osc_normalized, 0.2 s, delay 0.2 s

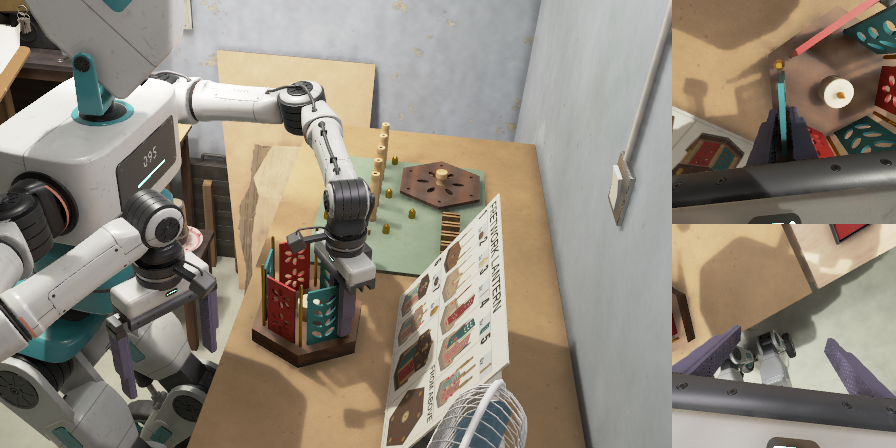R 318 -299 147, 0 0 -100, -50 -87 0, 128. L 511 -42 61, 0 0 -100, -69 72 0, 17. Base. Camera 735 -1008 948, -20 80 -56, 96 27 4

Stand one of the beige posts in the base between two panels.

[0.000, 0.000, 0.000, 0.000, 0.000, 0.000, -1.00, 0.000, 0.000, 0.000, 0.000, 0.000, 0.000, 0.50, 0.000, 0.000, 0.000]
